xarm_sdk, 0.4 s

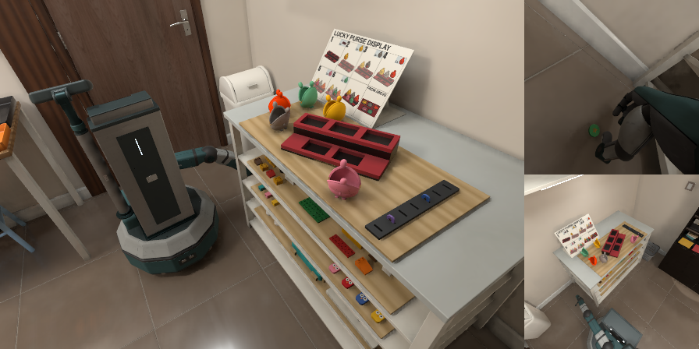R -81 -703 50, 0 0 -100, -22 -98 0, 22, tips 17 21 106, 17 73 107, 6 43 74. Base. Camera -1354 72 1440, 68 -37 -63, -54 -84 -9
arm.set_servo_cartesian([-80.8, -702.7, 49.6, -179.9, 0.0, -12.6])
arm.set_gripper_position(193)
arm.move_thumb(16.6, 21.2, 106.4)
arm.move_index(16.6, 72.6, 107.2)
arm.move_middle(6.3, 43.5, 74.1)
base.move(0.0, 0.0, 0.0)

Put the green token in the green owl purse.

arm.set_servo_cartesian([-81.6, -703.2, 7.4, -179.9, 0.0, -12.6])
arm.set_gripper_position(195)
arm.move_thumb(16.6, 21.0, 106.4)
arm.move_index(16.1, 72.7, 107.2)
arm.move_middle(6.4, 43.5, 74.0)
base.move(0.1, 0.0, 0.0)
